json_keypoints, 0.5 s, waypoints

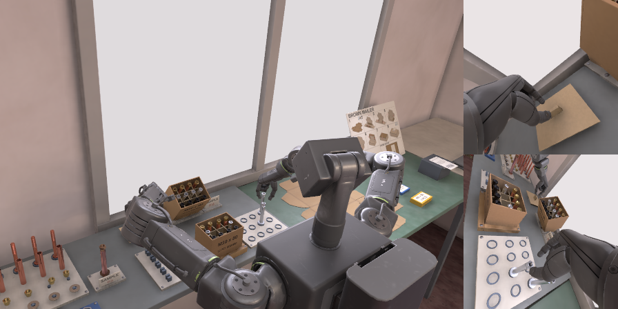R 524 -282 135, 0 0 -100, 71 70 1, 13, tips 13 21 105, 13 58 106, 5 37 62, -8 34 56, -18 33 50. L 724 125 64, 10 0 -100, -99 -10 -10, 9, tips 13 -24 105, 13 -54 106, 6 -36 63, -8 -34 56, -18 -33 50. Base. Camera -349 621 952, 68 -57 -46, -61 -79 8
{"right": {"points": [523.8, -282.3, 254.5, 512.3, -293.4, 134.4, 536.0, -269.9, 134.6], "thumb": [12.8, 21.3, 104.8], "index": [12.5, 57.8, 105.7], "middle": [5.1, 36.7, 62.0], "ring": [-8.0, 33.6, 55.7], "little": [-18.1, 33.0, 49.8]}, "left": {"points": [712.2, 124.2, 183.3, 710.0, 123.3, 62.4, 738.2, 126.0, 65.3], "thumb": [12.6, -24.1, 104.6], "index": [12.7, -54.0, 105.6], "middle": [5.6, -36.4, 62.7], "ring": [-8.2, -34.0, 55.8], "little": [-18.0, -32.8, 50.5]}, "base": [0.0, 0.0, 0.000]}

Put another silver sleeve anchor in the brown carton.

{"right": {"points": [525.2, -281.6, 217.7, 514.5, -293.4, 97.6, 538.0, -269.7, 97.8], "thumb": [12.9, 21.2, 104.7], "index": [12.4, 57.4, 105.7], "middle": [4.7, 37.0, 61.4], "ring": [-8.0, 33.7, 55.3], "little": [-18.0, 33.1, 49.1]}, "left": {"points": [712.1, 124.1, 183.5, 709.9, 123.1, 62.6, 738.2, 125.9, 65.5], "thumb": [12.5, -23.8, 104.9], "index": [12.3, -54.1, 105.8], "middle": [5.6, -36.5, 62.8], "ring": [-9.0, -34.0, 55.3], "little": [-17.8, -33.0, 50.8]}}
